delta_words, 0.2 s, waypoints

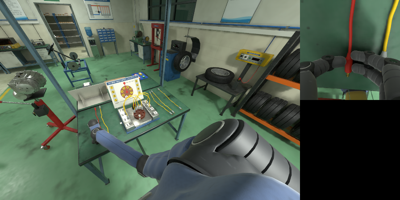R -456 926 488, -1 100 -3, 86 2 50, 10, tips 0 -20 159, 15 11 160, -15 15 161. Base. Head -40 39. Camera 1734, 0 64 77, 100 0 0

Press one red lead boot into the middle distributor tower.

R right 0 tipaway 0 close 10t500509495i500496497m500494496 B500500500 E504501
